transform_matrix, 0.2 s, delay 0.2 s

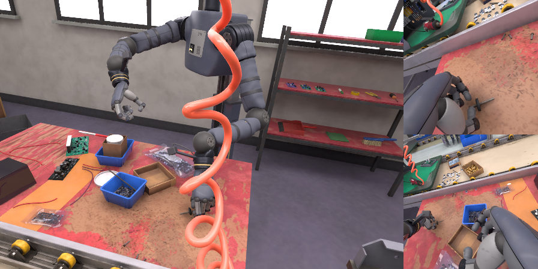R 490 241 990, -53 55 -64, 84 47 -28, 19, tips 17 23 106, 17 71 108, 6 44 74, -10 40 66, -21 39 60. L 419 545 771, 11 -4 -99, -34 -94 0, 5, tips 17 -32 106, 18 -62 107, 7 -44 74, -10 -39 64, -22 -40 57. Camera 733 1003 1330, -50 -73 -45, -84 53 8
right matrix: -0.153 0.837 -0.526 0.490 0.684 0.474 0.555 0.241 0.713 -0.275 -0.645 0.990; gripper: 0.019; thumb: 0.017 0.023 0.106; index: 0.017 0.071 0.108; middle: 0.006 0.044 0.074; ring: -0.010 0.040 0.066; little: -0.021 0.039 0.060
left matrix: 0.934 -0.340 0.112 0.419 -0.337 -0.941 -0.037 0.545 0.118 -0.003 -0.993 0.771; gripper: 0.005; thumb: 0.017 -0.032 0.106; index: 0.018 -0.062 0.107; middle: 0.007 -0.044 0.074; ring: -0.010 -0.039 0.064; little: -0.022 -0.040 0.057

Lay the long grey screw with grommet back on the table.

right gripper: 0.020; index: 0.017 0.070 0.108
left matrix: 0.934 -0.340 0.115 0.417 -0.337 -0.941 -0.038 0.546 0.121 -0.003 -0.993 0.814; gripper: 0.006; middle: 0.006 -0.044 0.073; ring: -0.010 -0.040 0.066; little: -0.022 -0.040 0.059
